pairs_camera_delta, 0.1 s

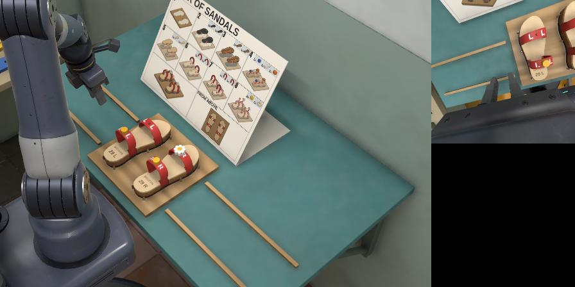R -294 -118 1503, 13 57 81, 66 57 -50, 25. Base. Camera 1176, 0 -67 -75

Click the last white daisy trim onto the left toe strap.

position x=-1 y=-1 z=+1 rotation rx=+0.0 ry=+0.1 rz=+0.0 | base forward=+0 left=+51 turn_left=+0.1
